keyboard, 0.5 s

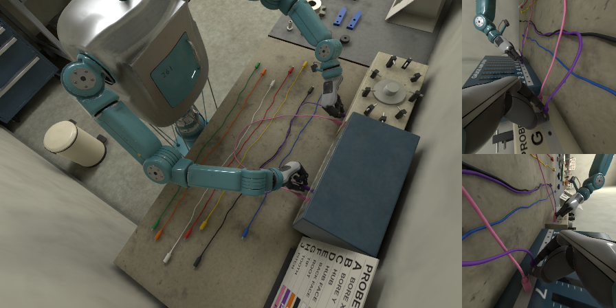R 138 769 192, 58 73 -37, 53 0 85, 0, tips 15 35 124, 16 57 125, 7 45 63. L 297 769 454, 59 74 -32, 48 -1 88, 1, tips 15 -35 124, 17 -56 126, 7 -45 63. Base. Camera 821, -12 92 38, 99 13 0

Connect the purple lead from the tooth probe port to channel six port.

R> d1 r1 s1 k3 j2 x1 L> d1 r1 s1 i4 l2 x1
